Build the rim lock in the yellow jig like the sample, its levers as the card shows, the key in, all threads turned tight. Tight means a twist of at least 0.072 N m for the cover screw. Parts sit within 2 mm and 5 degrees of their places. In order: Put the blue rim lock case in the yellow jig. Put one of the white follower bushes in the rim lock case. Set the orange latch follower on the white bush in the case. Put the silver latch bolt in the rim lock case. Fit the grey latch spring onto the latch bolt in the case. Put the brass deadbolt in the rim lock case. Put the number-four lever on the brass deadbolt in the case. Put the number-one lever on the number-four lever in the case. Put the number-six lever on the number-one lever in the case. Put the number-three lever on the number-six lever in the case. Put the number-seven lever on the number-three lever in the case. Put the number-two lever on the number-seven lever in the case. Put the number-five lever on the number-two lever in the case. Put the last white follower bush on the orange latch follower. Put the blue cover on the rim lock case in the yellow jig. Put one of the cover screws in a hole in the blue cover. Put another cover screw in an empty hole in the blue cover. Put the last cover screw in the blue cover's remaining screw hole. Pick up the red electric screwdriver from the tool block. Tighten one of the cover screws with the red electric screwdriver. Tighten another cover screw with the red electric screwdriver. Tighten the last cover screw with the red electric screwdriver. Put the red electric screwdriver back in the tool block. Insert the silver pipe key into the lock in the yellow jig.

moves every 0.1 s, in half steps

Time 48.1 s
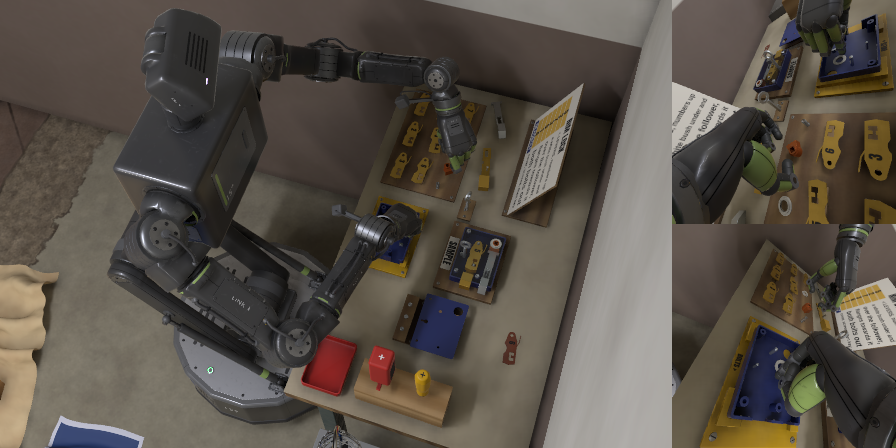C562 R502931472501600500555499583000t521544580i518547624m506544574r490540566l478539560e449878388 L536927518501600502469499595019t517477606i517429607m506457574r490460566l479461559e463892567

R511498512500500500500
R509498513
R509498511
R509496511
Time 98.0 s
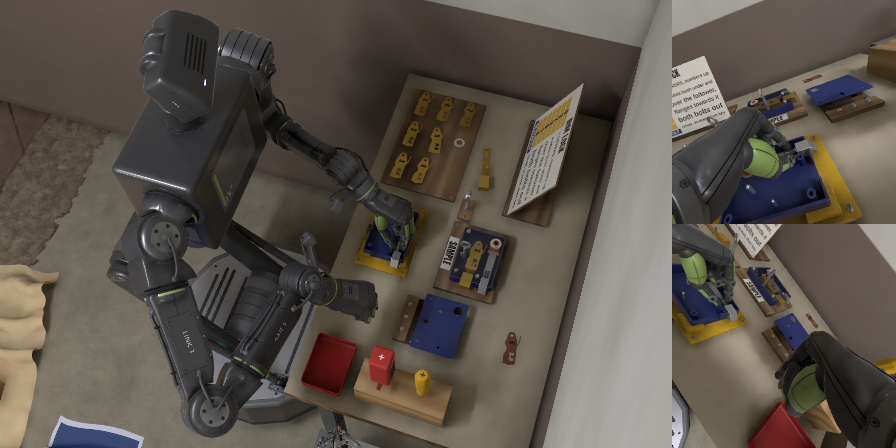C562 R480915421500600500600500509000t521544580i518547624m506544574r490540566l478539560e415868354 L504930464513590459407525526000t516465624i516445626m506456571r490459562l478460557e423910545

hold
Li500502499
Lt500499500i500501500
Lt500501500i500499500
Lt500503500i500497500
Lt500504500i499496500
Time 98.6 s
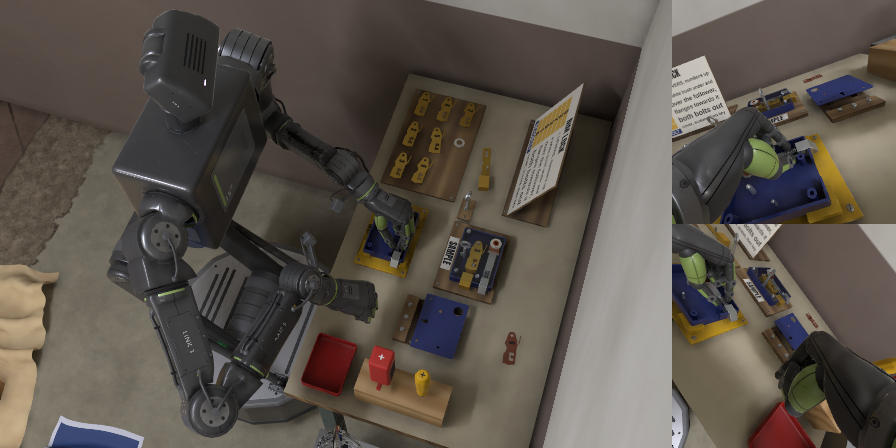C562 R480915421500600500600500509000t521544580i518547624m506544574r490540566l478539560e415868354 L504930465513590459407525526002t515467625i516444626m506456571r490459562l478460557e423910545

hold
Lt501500500
Lt500499500i499496500
hold
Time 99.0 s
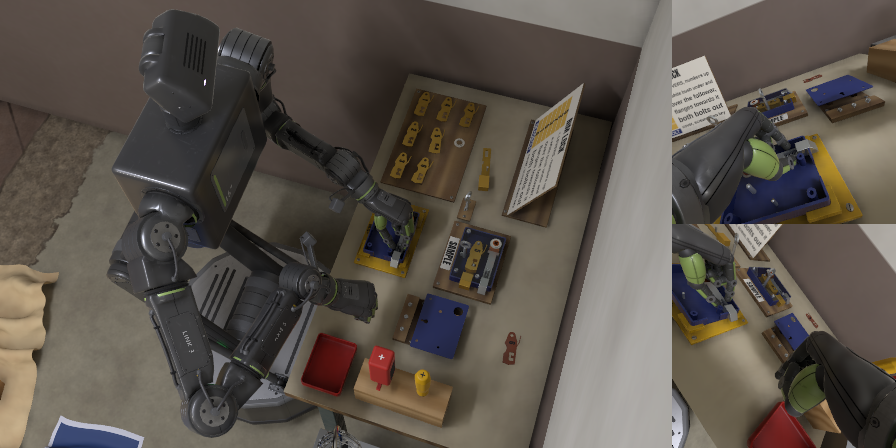C562 R480915421500600500600500509000t521544580i518547624m506544574r490540566l478539560e415868354 L504930465513590459407525526003t516468625i516443625m506456571r490459563l478460557e423910545

hold
Li499496501
L498498501i499495501
L497496503
L498492504i499495501
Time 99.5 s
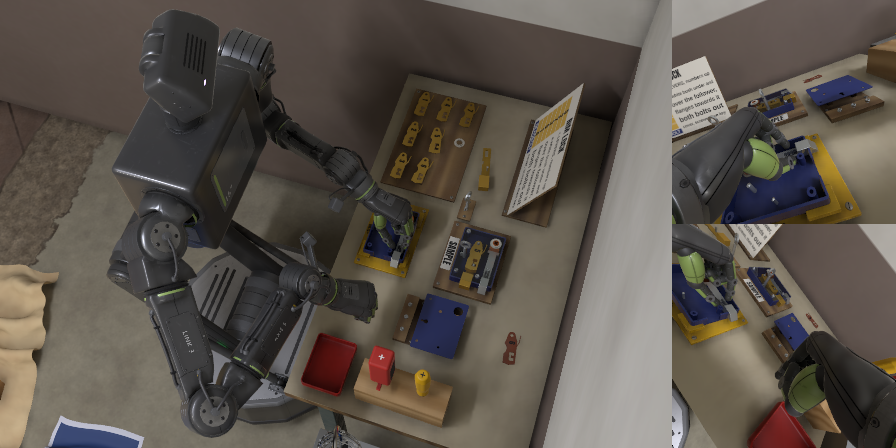C562 R480915421500600500600500509000t521544580i518547624m506544574r490540566l478539560e415868354 L504930465513590459407525526004t515468625i516440625m506456571r490459562l478460557e423910545

L498484504
L498476507
L498472507i500499500m500500501r500500501l500500501
L498480504i500501500m500500502r500500502
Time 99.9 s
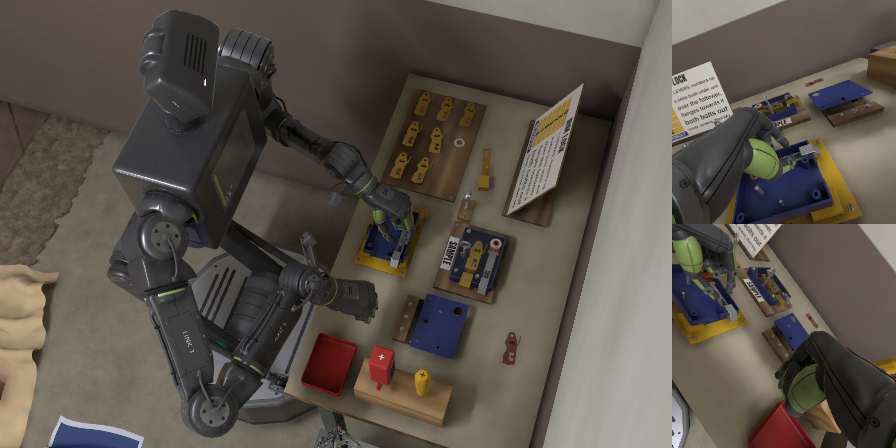C562 R480915421500600500600500509000t521544580i518547624m506544574r490540566l478539560e415868354 L504925466513590459407526526006t515468625i515438626m506456571r490459563l478460557e424910546

Li500502500
Lm500500502r500500502l500500501
hold
L501498504499502498500t500505500i500495500
L507494523503512497500t500514500i500486500m500500501
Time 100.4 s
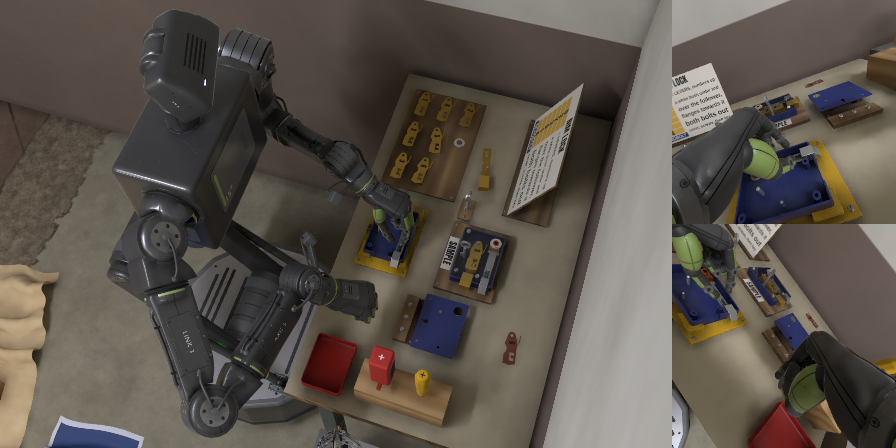C562 R480915421500600500600500509000t521544580i518547624m506544574r490540566l478539560e415868354 L504925466514590459407526526006t515468625i515439626m506456574r490459565l478460558e424910546

L511488543507524496500r500501501l501501501
L517482556510530496500
L523480560510534496500
L529480557512534495500
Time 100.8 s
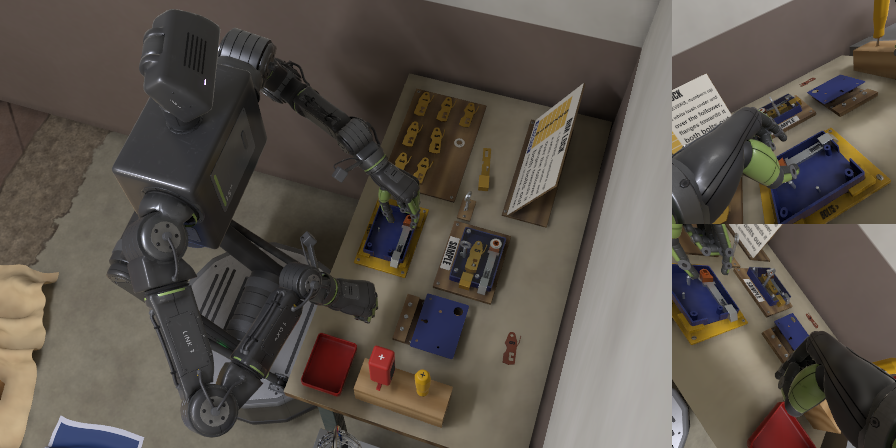C562 R480915421500600500600500509000t521544580i518547624m506544574r490540566l478539560e415868354 L507922477507593463416526547025t515481625i515426626m506456574r490460566l479461559e438901566

L533482556512534495500
L535482552510536496500
L536484551510536496500
L542484548512534495500
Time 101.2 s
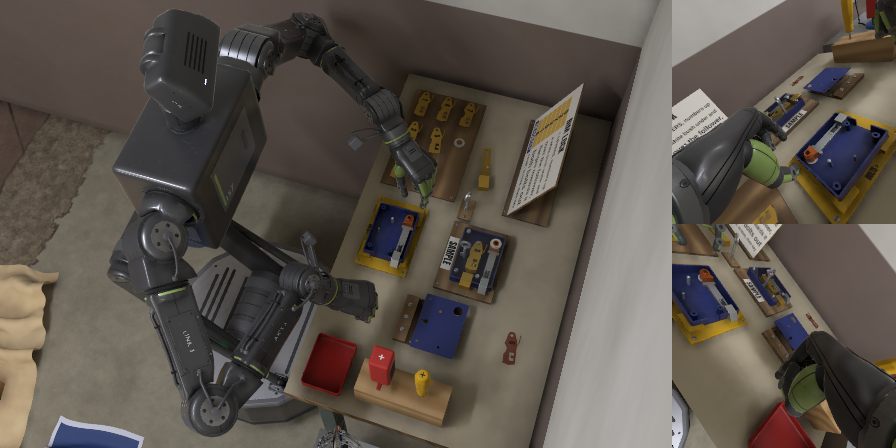C562 R480915421500600500600500509000t521544580i518547624m506544574r490540566l478539560e415868354 L515918490502596471433523570026t515481625i515425626m506456574r490460566l479461559e454882583

L545486546512534495500
L548490543510534496500
L550492539510534496500
L552494535510534494500
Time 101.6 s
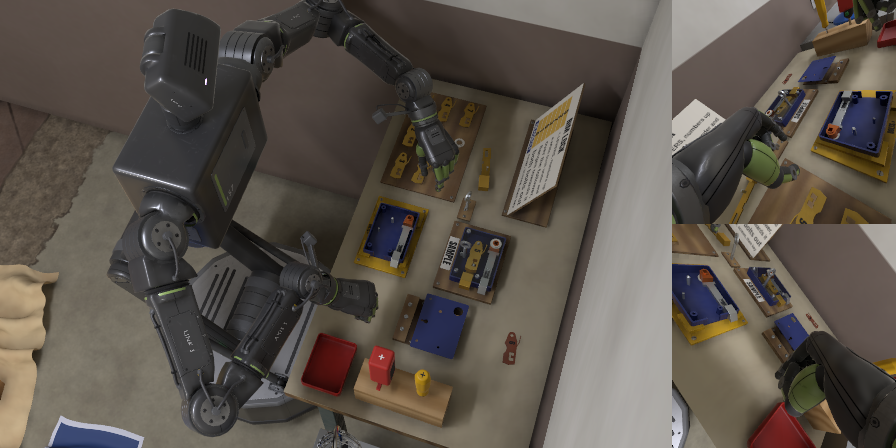C562 R480915421500600500600500509000t521544580i518547624m506544574r490540566l478539560e415868354 L526916500498598479453517587026t515481625i515425626m506456574r490460566l479461559e465872585

L553498530510536494500
L558504527512536495500
L558508521513534494500
L557516514512534492500
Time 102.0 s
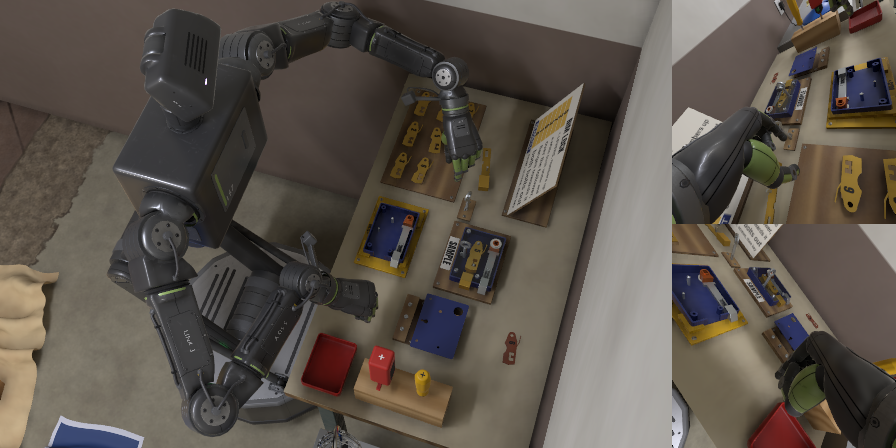C562 R480915421500600500600500509000t521544580i518547624m506544574r490540566l478539560e415868354 L539917507498599488478511597026t515481625i515425626m506456574r490460566l479461559e475874576

L559522507512536492500
L557528501513536494500
L551532495513532494500
L540530491512528495500
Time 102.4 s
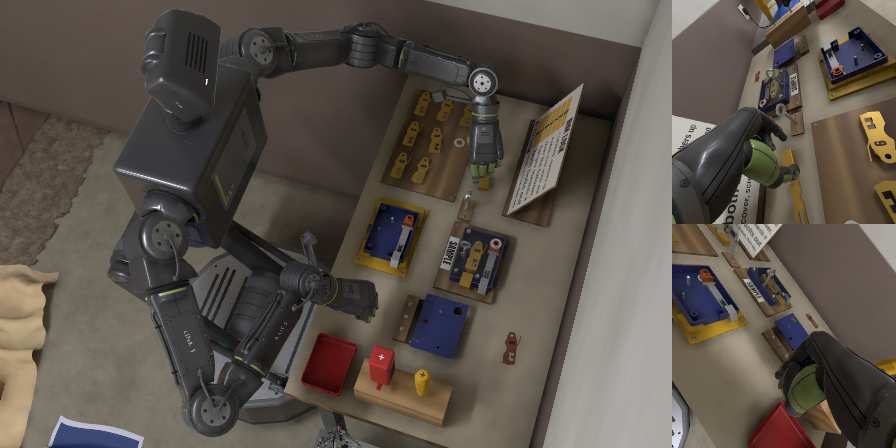C562 R480915421500600500600500509000t521544580i518547624m506544574r490540566l478539560e415868354 L552924508500600497505503600026t515481625i515425626m506456574r490460566l479461559e487874561

L527524492509522495500
L512512495
L502502499502502499500
hold
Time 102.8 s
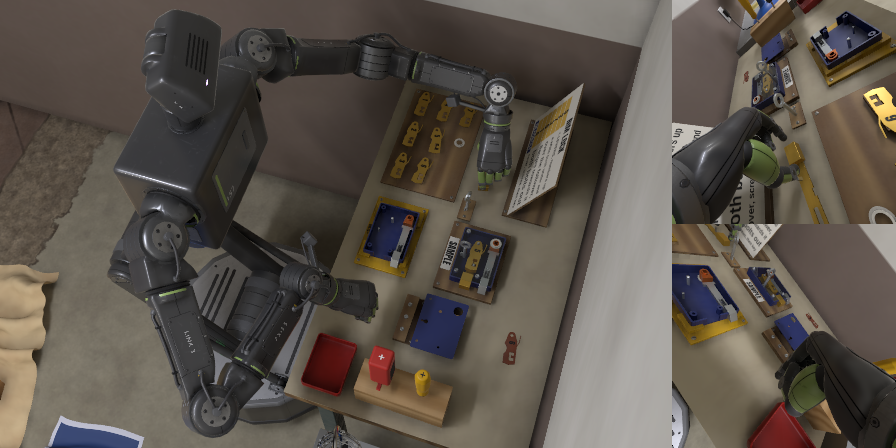C562 R480915421500600500600500509000t521544580i518547624m506544574r490540566l478539560e415868354 L556928507501600501515499599026t515481625i515425626m506456574r490460566l479461559e492873553

hold
L499508496
L499520493
L499524496
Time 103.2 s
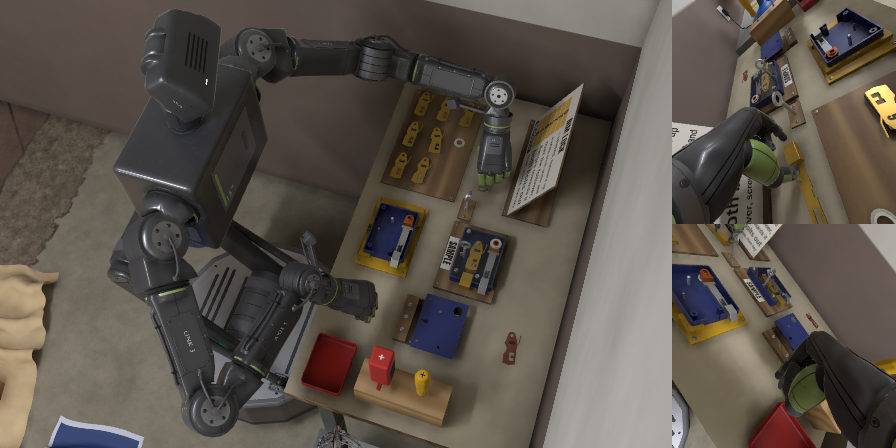C562 R480915421500600500600500509000t521544580i518547624m506544574r490540566l478539560e414868354 L556930507501600501514499599026t515481625i515425626m506456574r490460566l479461559e492874552

L496520498
L497510500
L498502501
hold
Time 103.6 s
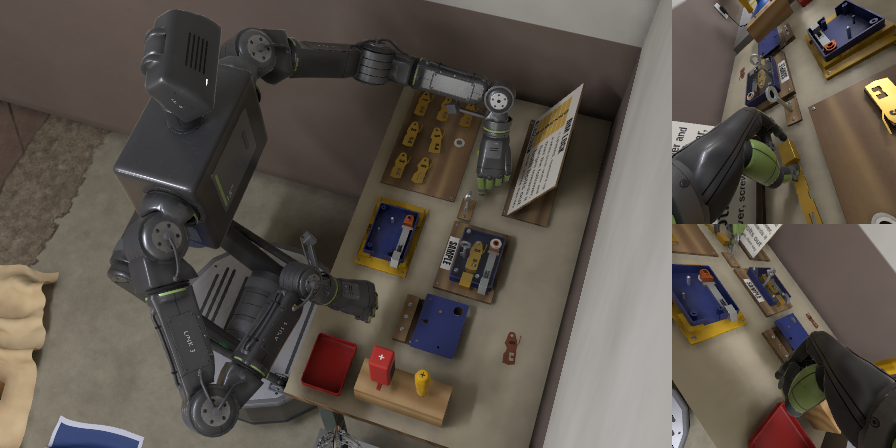C562 R480915421500600500600500509000t521544580i518547624m506544574r490540566l478539560e415868354 L556933506501600501514499599026t515481625i515425626m506456574r490460566l479461559e492874550

hold
Lt500493500i500507500
hold
Li500507500
Lt500497499i500505499
Lt501491498i501510497m500500498r500499498l500500499
Lt501485496i502516495m500500497r500500497l500500497
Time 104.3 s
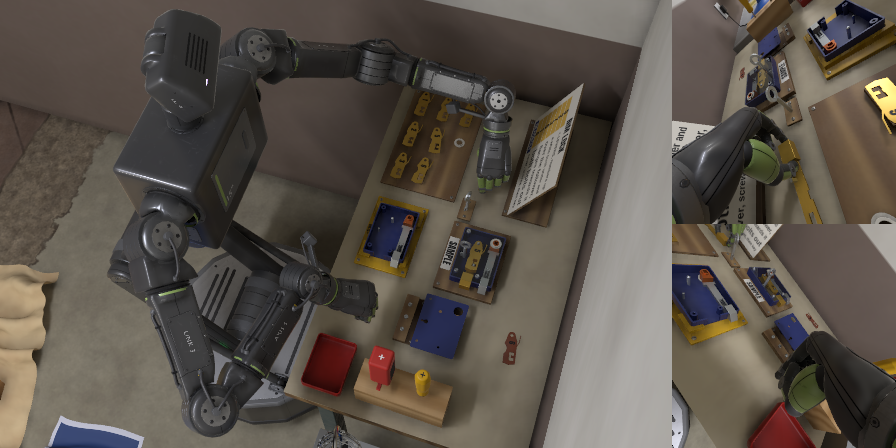C562 R480915421500600500600500509000t521544580i518547624m506544574r490540566l478539560e415868354 L556933506501600501514499599017t515476624i515432626m506456574r490460566l479461559e492874550

L497494500t501484496m500500497l501500497
L497482500t501482495i502517495m500500497r500500497
L496466501t501481495i502518495m500500497r500500497l501499497
L488450505499502498500m500500497
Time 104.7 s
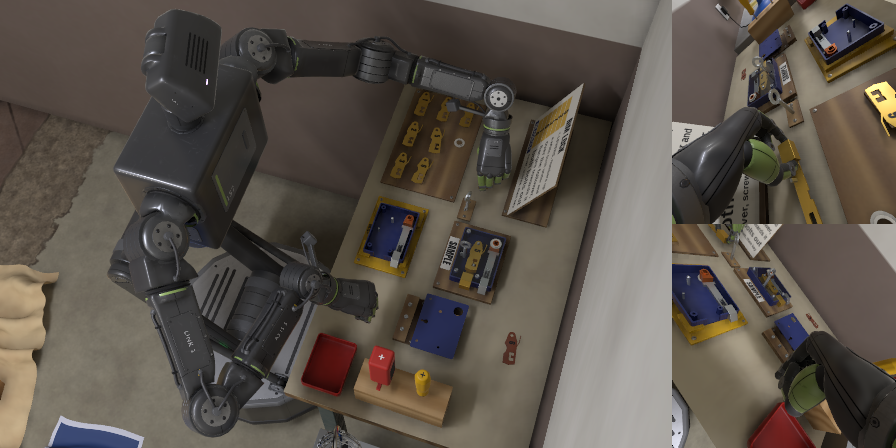C562 R480915421500600500600500509000t521544580i518547624m506544574r490540566l478539560e415868354 L556931507501600501514499599016t515475624i516433625m506456570r490460563l479461556e492874552

L475438508t501482495i502517495m500500497r500500497
L461424510497504497500t501483496i502516495m500500497r500500497l500500498
L446416508496506495500t501485496i502515496m500500497l500500498
L431422500497506497500t501486496i502514496m500500497r500499497l500500498
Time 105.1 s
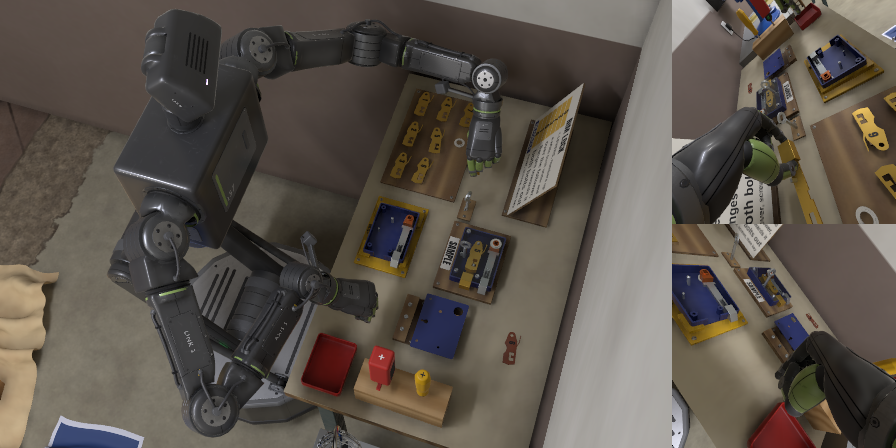C562 R480915421500600500600500509000t521544580i518547624m506544574r490540566l478539560e414868354 L548915508504600499517500598016t515475624i515433625m506456566r491460559l479460553e487872564

L420434488497506497500t501487497i502513497m500500497l500499498
L413450473497506497500i502512497m500499498e470488548
L408468461499506498500m500499498r499499499e473492536
L405488453499506498500l500499499
